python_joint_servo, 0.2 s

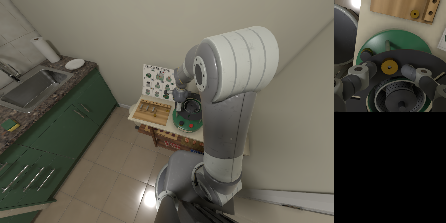R joints -44 21 -21 117 -3 47 -2, 492 202 1052, 5 0 -100, 99 12 5, 39, tips 0 -34 177, 30 123 159, 0 28 178, -30 121 160. Torso joints 853. Base. Camera 7 172 1708, 53 12 -84, 23 -97 0
arm.servo_j([-0.768, 0.366, -0.366, 2.049, -0.045, 0.827, -0.039])
arm.gripper.move(0.039)
arm.move_thumb(0.000, -0.034, 0.177)
arm.move_index(0.030, 0.123, 0.159)
arm.move_middle(0.000, 0.028, 0.178)
arm.move_ring(-0.030, 0.121, 0.160)
torso.move(0.853)
base.move(0.000, 0.000, 0.000)

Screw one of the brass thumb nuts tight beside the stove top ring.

arm.servo_j([-0.691, 0.354, -0.290, 2.054, -0.055, 0.819, -0.453])
arm.gripper.move(0.035)
arm.move_thumb(0.000, -0.030, 0.176)
arm.move_index(0.030, 0.125, 0.156)
arm.move_ring(-0.030, 0.126, 0.156)
